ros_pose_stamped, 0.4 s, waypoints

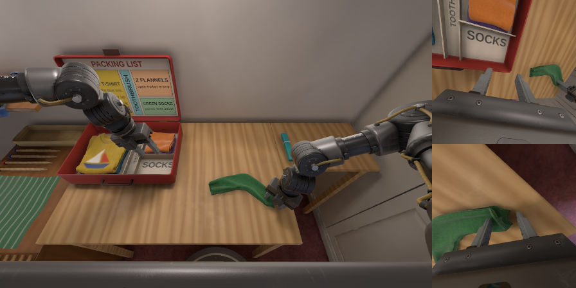R 365 -230 17, 5 7 -100, -64 -76 -9, 52. L 483 242 192, 4 -24 -97, -1 -97 24, 50. Base. Head 0 52. Camera 125 0 691, 62 0 -79, 0 -100 0
right_pose: {position: {x: 0.3652, y: -0.2296, z: 0.0166}, orientation: {x: -0.939, y: 0.341, z: -0.012, w: 0.041}}
right_gripper: {position: 0.0524}
left_pose: {position: {x: 0.4825, y: 0.2425, z: 0.1917}, orientation: {x: 0.992, y: 0.000, z: 0.022, w: 0.122}}
left_gripper: {position: 0.0505}
base: {forward: 0.0000, left: 0.0000, turn_left: 0.000}
head: {pan: 0.002, tilt: 0.906}

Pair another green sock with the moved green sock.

right_pose: {position: {x: 0.3684, y: -0.2284, z: 0.0150}, orientation: {x: -0.937, y: 0.345, z: -0.017, w: 0.043}}
right_gripper: {position: 0.0443}
left_pose: {position: {x: 0.4826, y: 0.2426, z: 0.1916}, orientation: {x: 0.992, y: 0.000, z: 0.022, w: 0.122}}
